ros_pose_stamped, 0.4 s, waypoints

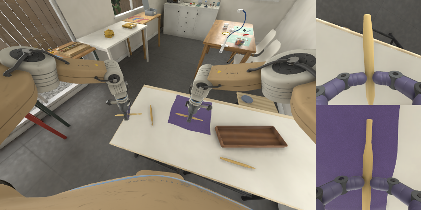R 454 -142 50, 0 0 -100, -97 22 0, 7, tips 0 -14 130, 0 10 130. L 435 217 51, 0 0 -100, 99 17 0, 7, tips 0 14 130, 0 -10 130. Base. Camera 94 8 602, 62 6 -78, 9 -100 0
right_pose: {position: {x: 0.4540, y: -0.1424, z: 0.0503}, orientation: {x: -0.623, y: 0.782, z: -0.001, w: 0.002}}
right_gripper: {position: 0.0069}
right_thumb: {thumb_x: 0.0000, thumb_y: -0.0138, thumb_z: 0.1301}
right_index: {index_x: 0.0000, index_y: 0.0097, index_z: 0.1302}
left_pose: {position: {x: 0.4348, y: 0.2166, z: 0.0511}, orientation: {x: 0.644, y: 0.765, z: -0.001, w: 0.000}}
left_gripper: {position: 0.0070}
left_thumb: {thumb_x: 0.0000, thumb_y: 0.0137, thumb_z: 0.1296}
left_index: {index_x: 0.0000, index_y: -0.0099, index_z: 0.1295}
base: {forward: 0.0000, left: 0.0000, turn_left: 0.000}

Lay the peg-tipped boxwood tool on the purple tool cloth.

right_pose: {position: {x: 0.4441, y: -0.1498, z: 0.0120}, orientation: {x: -0.623, y: 0.782, z: -0.004, w: -0.002}}
right_gripper: {position: 0.0000}
right_thumb: {thumb_x: 0.0000, thumb_y: -0.0081, thumb_z: 0.1268}
right_index: {index_x: 0.0000, index_y: 0.0026, index_z: 0.1268}
left_pose: {position: {x: 0.4347, y: 0.2166, z: 0.0511}, orientation: {x: 0.644, y: 0.765, z: -0.001, w: 0.001}}
left_gripper: {position: 0.0000}
left_thumb: {thumb_x: 0.0000, thumb_y: 0.0101, thumb_z: 0.1274}
left_index: {index_x: 0.0000, index_y: -0.0041, index_z: 0.1263}
